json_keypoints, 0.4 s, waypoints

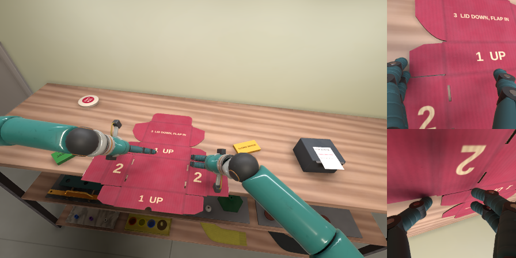R 569 -172 28, 49 45 -75, -37 88 29, 59, tips 0 -39 146, 12 38 146, -12 38 146. L 539 90 35, 60 -13 -79, 2 -98 18, 126, tips 0 75 146, 12 -74 147, -12 -73 147. Base. Camera 169 -205 578, 70 15 -70, 26 -96 6
{"right": {"points": [510.1, -225.1, 117.5, 583.5, -206.6, 16.4, 554.4, -136.6, 39.0], "thumb": [0.0, -38.6, 145.7], "index": [11.5, 37.6, 146.4], "middle": [-11.5, 37.6, 146.4]}, "left": {"points": [467.1, 106.0, 129.5, 540.6, 18.2, 48.1, 538.0, 161.9, 21.9], "thumb": [0.0, 75.1, 145.5], "index": [11.5, -74.0, 146.6], "middle": [-11.5, -73.4, 147.2]}, "base": [0.0, 0.0, 0.000]}

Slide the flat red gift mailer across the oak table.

{"right": {"points": [525.2, -233.9, 138.8, 592.4, -209.6, 34.1, 564.3, -139.0, 64.4], "thumb": [0.0, -40.5, 145.5], "index": [11.5, 38.7, 146.9], "middle": [-11.5, 38.7, 146.9]}, "left": {"points": [431.4, 73.1, 146.2, 504.8, -14.8, 64.8, 501.7, 128.8, 38.1], "thumb": [0.0, 75.1, 145.4]}, "base": [-0.2, 0.5, -0.001]}
